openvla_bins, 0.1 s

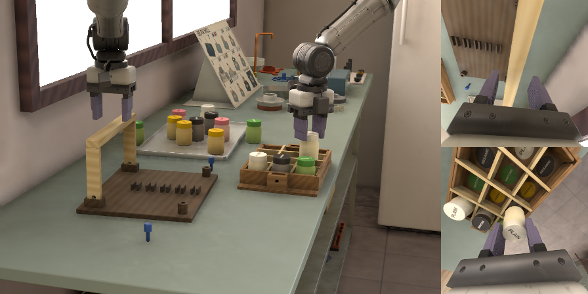R 208 -32 1720, -2 96 26, 87 -12 49, 39. L -236 -72 1597, -2 96 27, -98 -7 17, 55. Base. Camera 539, 2 -96 -27

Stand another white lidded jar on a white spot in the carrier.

128 132 129 130 128 128 82 128 128 128 128 128 128 149 128 128 128
